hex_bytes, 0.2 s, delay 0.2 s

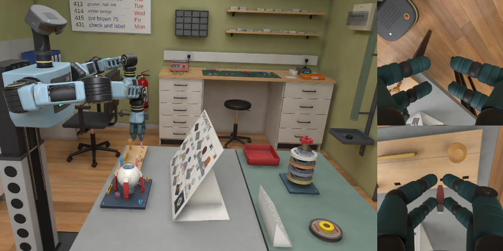R -226 543 1298, 0 100 0, 10 0 100, 6, tips 19 -11 132, 19 11 131, -19 12 131, -19 -12 131. L -310 437 1575, 0 100 0, 66 0 75, 20, tips 19 18 109, 19 -18 109, -19 -18 109, -19 18 109. Base. Camera 638, 1 34 94, 100 -3 0

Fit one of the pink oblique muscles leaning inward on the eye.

6AA67577881B800C07F32800800800800800800800800800800800800800800800800800800D20800800800800800800800800800800800800800800800
